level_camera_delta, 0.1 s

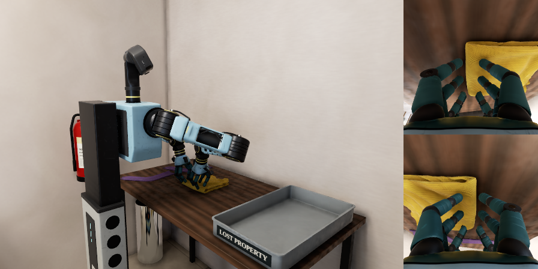R -14 517 1359, -9 96 26, -76 10 -64, 27, tips 18 -21 131, 19 22 131, -19 22 131, -19 -22 131. L -83 518 1439, 24 96 -13, 76 -10 64, 27, tips 18 22 131, 19 -22 131, -19 -22 131, -19 22 131. Base. Camera 562, 0 18 98, 100 0 0

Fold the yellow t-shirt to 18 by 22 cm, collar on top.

R500506500500500499499t500500500i500500500m500500500r500500500 L500506500500500500499t500500500i500500500m500500500r500500500 B500500500
